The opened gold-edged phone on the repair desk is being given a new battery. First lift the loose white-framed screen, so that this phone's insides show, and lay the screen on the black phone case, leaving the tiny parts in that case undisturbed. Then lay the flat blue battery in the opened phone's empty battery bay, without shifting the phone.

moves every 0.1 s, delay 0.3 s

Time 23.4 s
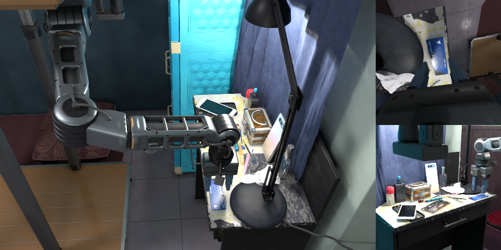C543 R524710403500600500400500493050e435635394

R499508499e507504503
R500508500e507505503
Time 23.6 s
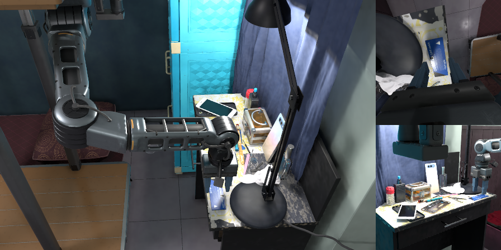C543 R524712403500600500400500493050e435636394

R499508500e507506503
R499507500
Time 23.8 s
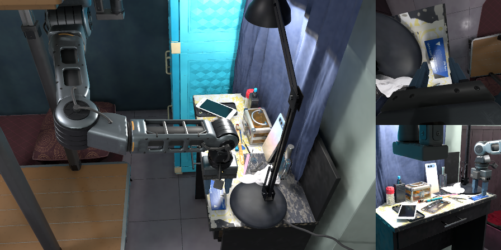C543 R524714402500600500400500493050e435636394

R499505500
R499504501
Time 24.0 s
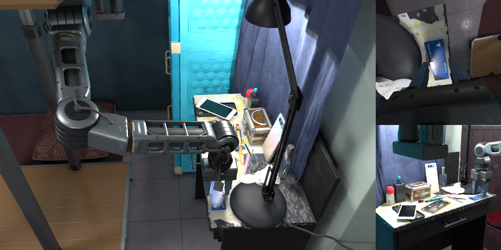C543 R524716402500600500400500493050e435637394

R499502501
R499501500
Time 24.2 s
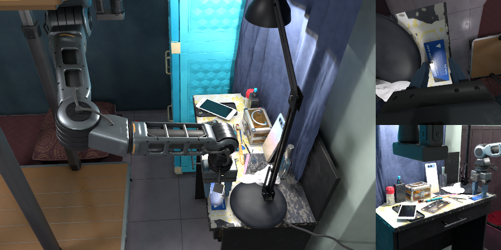C543 R524717402500600500400500493050e435638395

hold
hold
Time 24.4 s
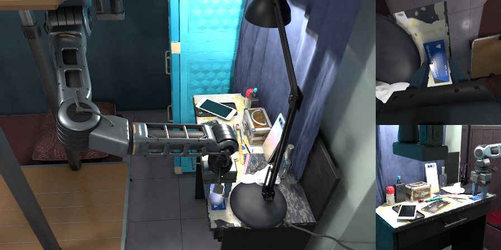C543 R524718402500600500400500493050e435638395

R499501500500501500496
hold
R499501501500500500500
hold
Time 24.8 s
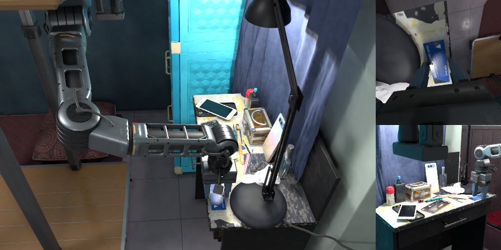C543 R524718402500600500400500493050e435638395

R499501501500500500496
hold
